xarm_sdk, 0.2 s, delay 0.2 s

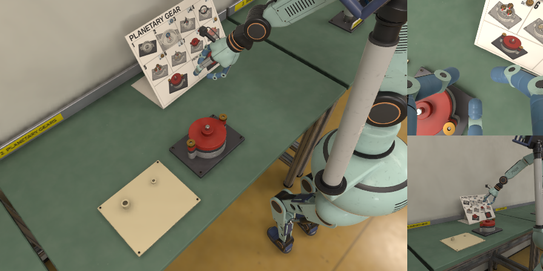R 392 336 236, 44 43 -79, 29 -90 -33, 43, tips 0 -29 147, 26 14 146, -25 15 146. Base. Camera -275 760 969, 49 -31 -81, -54 -84 -1
arm.set_servo_cartesian([391.8, 336.3, 236.3, -157.5, -31.6, 5.5])
arm.set_gripper_position(256)
arm.move_thumb(0.0, -29.3, 146.5)
arm.move_index(25.8, 14.3, 146.3)
arm.move_middle(-25.3, 15.0, 146.2)
base.move(0.0, 0.0, 0.0)

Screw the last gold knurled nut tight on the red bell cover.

arm.set_servo_cartesian([435.8, 263.5, 240.8, -150.5, -39.3, -8.3])
arm.set_gripper_position(260)
arm.move_thumb(0.0, -29.9, 146.6)
arm.move_index(26.1, 14.0, 146.2)
arm.move_middle(-25.8, 15.7, 146.7)
